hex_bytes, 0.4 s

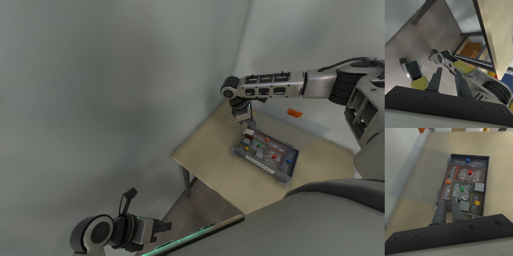R 263 417 365, 62 77 -15, -24 1 -97, 13. L -95 524 22, 56 82 9, 83 -55 -12, 32. Base. Head -18 50. Camera 1341, 0 77 64, 100 0 0

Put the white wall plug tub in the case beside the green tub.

80E8538BC6C07F397DFFF800800800800800800B53800800800800800
